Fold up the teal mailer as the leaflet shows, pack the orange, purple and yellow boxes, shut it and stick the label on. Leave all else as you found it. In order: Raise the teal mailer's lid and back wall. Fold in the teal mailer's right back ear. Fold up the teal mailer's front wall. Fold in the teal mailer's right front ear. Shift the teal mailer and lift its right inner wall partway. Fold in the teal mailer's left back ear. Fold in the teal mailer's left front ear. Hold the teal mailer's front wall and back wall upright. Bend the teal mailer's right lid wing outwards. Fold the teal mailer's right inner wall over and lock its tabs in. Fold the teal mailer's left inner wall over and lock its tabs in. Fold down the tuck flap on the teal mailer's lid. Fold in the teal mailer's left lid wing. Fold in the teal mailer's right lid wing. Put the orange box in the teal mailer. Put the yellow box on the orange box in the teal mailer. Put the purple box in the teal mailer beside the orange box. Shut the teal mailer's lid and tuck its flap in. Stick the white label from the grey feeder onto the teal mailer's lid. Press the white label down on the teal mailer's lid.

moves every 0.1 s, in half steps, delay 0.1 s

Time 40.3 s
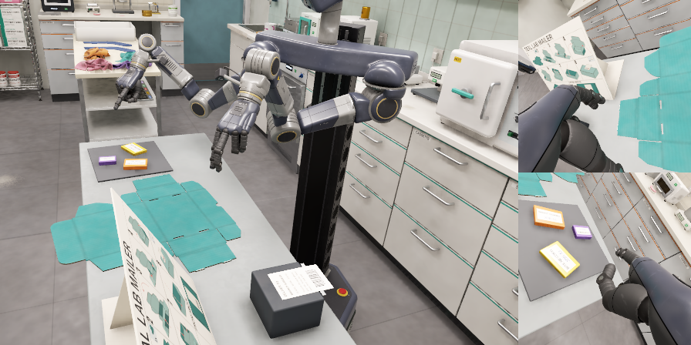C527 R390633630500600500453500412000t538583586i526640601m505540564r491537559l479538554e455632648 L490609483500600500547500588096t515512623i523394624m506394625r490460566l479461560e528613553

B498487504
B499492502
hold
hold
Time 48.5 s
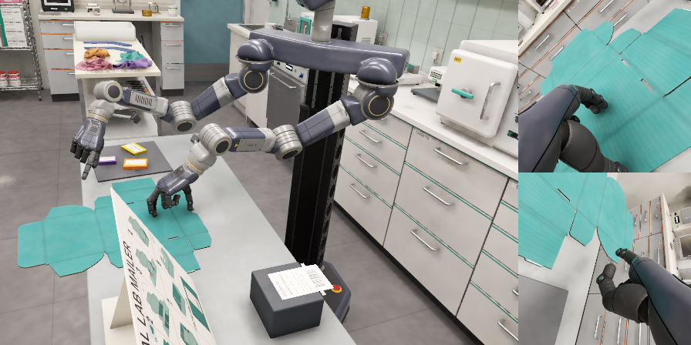C527 R377653536463593498512503401000t538583586i526640601m505540564r491537559l479538554e440635613 L451661500499600499593501537084t515503624i524404626m506405625r490460567l478461560e531631559

R419548456492504497500 Lm500498501
R437554465493504498500
R461564473 Lt501498500m500497502
R483572483497502500500
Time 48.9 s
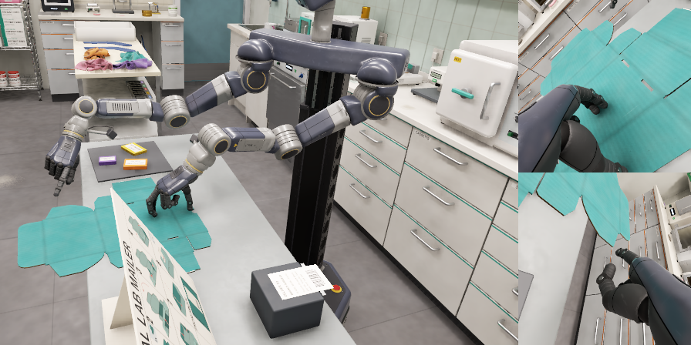C527 R362664528467594494509497400000t538583586i526640601m505540564r491537559l479538554e436626601 L451661500499600500593501537085t514504624i524404626m506406624r490460567l478461560e530630559

R496574490 Lt501497500m500496502
R505572488
R510562478 Lt501496501m500495502
R518538460
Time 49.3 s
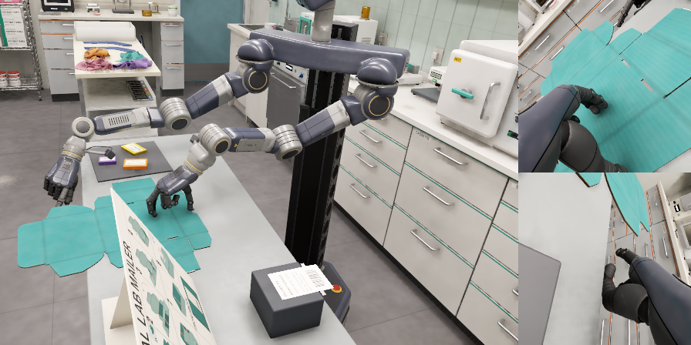C527 R361680525467594494508496400000t538583586i526640601m505540564r491537559l479538554e437626594 L451661500499600499593502537085t514504624i524404626m506405624r490460567l478461560e531631559

R528512444 Lm500495502
R531500438 Lt502496501m500494502
R529502442 Lt502495501
R518500463 Lm500494502
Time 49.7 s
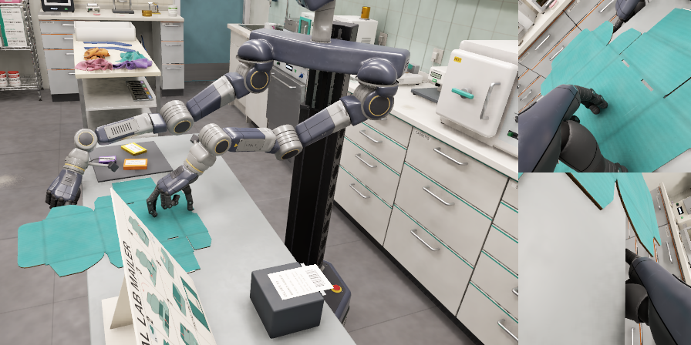C527 R367683513466594494508496400000t538583586i526640601m505540564r490537559l479538554e440626588 L451661500499600499593502537085t515504624i524404626m506405625r490460567l478461560e531631559

Lm500493502
hold
R500500500 Lt502495501
R502498499
